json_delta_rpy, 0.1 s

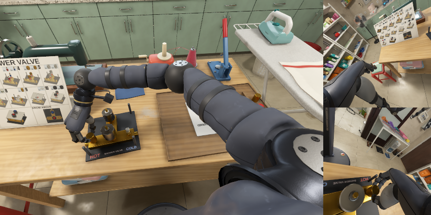R 509 59 79, 0 -1 -100, -55 83 -1, 21, tips 13 28 124, 24 64 125, 5 63 125, -10 40 61, -21 39 55. L 291 465 315, 0 0 -100, -98 -18 0, 96, tips 15 12 123, 21 -106 124, 4 -106 125, -13 -107 122, -28 -104 102. Base. Head -30 50. Camera 117 -39 594, 56 -32 -77, -50 -87 0

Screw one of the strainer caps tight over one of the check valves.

{"right": {"position": {"x": 0.6, "y": 0.1, "z": -0.1}, "rotation": {"roll": 0.0, "pitch": -0.1, "yaw": -9.5}, "grip": 0.06, "little": {"little_x": -0.3, "little_y": 0.1, "little_z": -1.5}}}
